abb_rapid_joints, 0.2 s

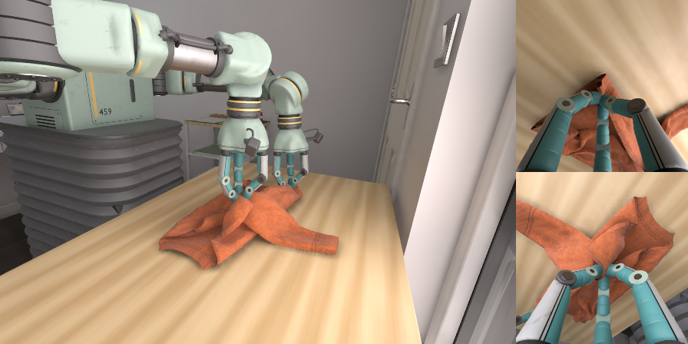R joints 98 26 -96 91 -117 106 27, 529 -109 845, 0 0 -100, -100 -7 0, 4, tips 0 -7 146, 8 8 147, -8 8 147. L joints 90 24 -92 86 -127 102 17, 576 104 801, 12 0 -99, 97 -23 11, 2, tips 0 3 144, 9 -5 146, -13 -5 147. Torso joints 226. Base. Camera 725 -540 1050, -34 89 -32, 93 37 5
T_ROB_R: MoveAbsJ [97.5,25.8,-95.7,91.4,-117.0,105.8,27.5], vmax, fine, tool0;
T_ROB_R: g_MoveTo 3.9;
T_ROB_R: Set_thumb [0.0,-6.8,145.8];
T_ROB_R: Set_index [8.5,7.7,147.1];
T_ROB_R: Set_middle [-8.1,8.2,147.0];
T_ROB_L: MoveAbsJ [89.9,23.7,-92.2,85.6,-127.5,101.6,17.4], vmax, fine, tool0;
T_ROB_L: g_MoveTo 1.8;
T_ROB_L: Set_thumb [0.0,3.1,143.5];
T_ROB_L: Set_index [8.8,-4.5,145.6];
T_ROB_L: Set_middle [-12.6,-5.4,146.9];
Set_torso [225.9];
Set_base [0.0,0.0,0.0];

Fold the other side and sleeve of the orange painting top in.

T_ROB_R: MoveAbsJ [96.5,26.4,-96.0,93.9,-117.5,104.5,26.5], vmax, fine, tool0;
T_ROB_R: g_MoveTo 0.0;
T_ROB_R: Set_thumb [0.0,-0.5,142.5];
T_ROB_R: Set_index [8.4,5.4,146.2];
T_ROB_R: Set_middle [-8.5,4.5,146.1];
T_ROB_L: MoveAbsJ [89.1,26.3,-91.6,92.3,-131.5,99.7,23.9], vmax, fine, tool0;
T_ROB_L: g_MoveTo 0.0;
T_ROB_L: Set_thumb [0.0,1.4,142.0];
T_ROB_L: Set_index [0.9,-0.4,141.3];
T_ROB_L: Set_middle [-1.3,-0.5,141.4];
Set_base [0.1,0.1,0.0];
